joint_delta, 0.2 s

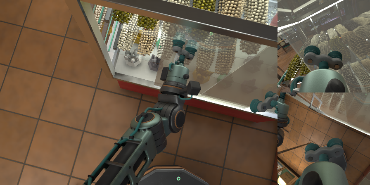R joints 158 -8 -63 138 -58 -22 159, 380 -378 1079, 43 22 -88, -7 -96 -28, 40. L joints 112 -23 45 77 -7 48 102, 597 -305 1045, 71 -71 0, -55 -55 -63, 40. Torso joints 641. Camera 454 -86 1706, 15 -8 -99, -51 -86 0

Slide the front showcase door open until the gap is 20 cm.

R499500501501500502499500 L497518512530487515470500 T501
